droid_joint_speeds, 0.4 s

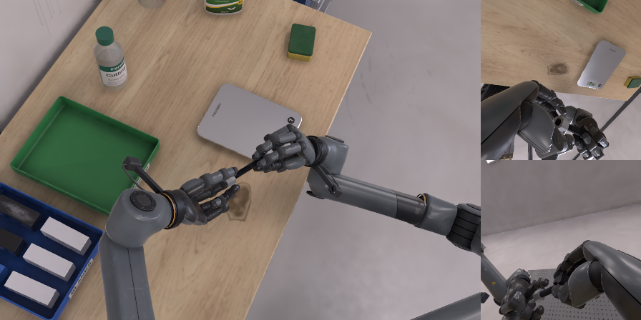R joints 37 13 -49 84 1 46 60, 491 181 253, -11 99 8, 12 -6 99, 7, tips 16 37 123, 25 60 124, 6 61 124, -14 43 57. L joints 13 121 -31 110 -6 63 -98, 478 252 255, 21 -98 0, 3 1 100, 36, tips 17 -21 123, 26 -73 125, 6 -73 125, -13 -40 66. Torso joints 656. Camera 88 456 1223, 39 -22 -89, -35 -93 8

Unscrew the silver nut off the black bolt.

[-0.24, 0.11, 0.02, 0.57, 0.16, -0.96, 0.49, 1.00, 0.000, 0.000, 0.000, 0.000, 0.000, 0.000, 0.000, 0.000, 0.000, 0.000, 0.000, 0.000, 0.45, 0.25, -0.59, 0.40, 0.35, -0.54, -0.93, 0.63, 0.000, 0.000, 0.000, 0.000, 0.000, 0.000, 0.000, 0.000, 0.000, 0.000, 0.000, 0.000, 0.000]
